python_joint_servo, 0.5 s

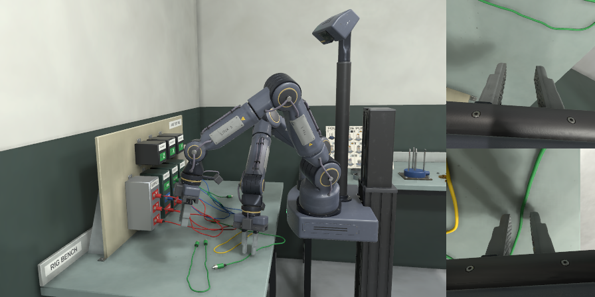R joints -52 79 15 75 -35 38 7, 296 308 20, 4 20 -98, -98 20 0, 22. L joints 27 24 5 94 -29 44 18, 485 432 163, 20 9 -98, -42 91 0, 34. Torso joints 517. Base. Camera 137 1500 574, 20 -97 -16, -98 -20 -2
right.servo_j([-0.915, 1.376, 0.254, 1.300, -0.611, 0.669, 0.127])
right.gripper.move(0.022)
left.servo_j([0.478, 0.423, 0.093, 1.640, -0.513, 0.776, 0.311])
left.gripper.move(0.034)
torso.move(0.517)
base.move(0.000, 0.000, 0.000)

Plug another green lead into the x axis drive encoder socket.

right.servo_j([-0.907, 1.216, 0.291, 1.379, -0.574, 0.757, 0.113])
